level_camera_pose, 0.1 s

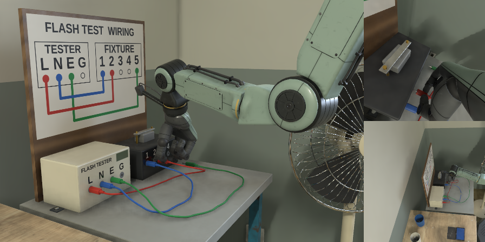R -46 317 960, -32 93 -17, 54 33 78, 0, tips 22 43 129, 24 68 131, 8 54 76, -14 52 67. Base. Camera 1234, 0 20 98, 100 0 0
R488579490468593483554533578000t500500500i500500500m500500500r500500500 B500500500

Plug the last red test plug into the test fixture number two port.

R487579491468593484555532577000t501511495i502489494
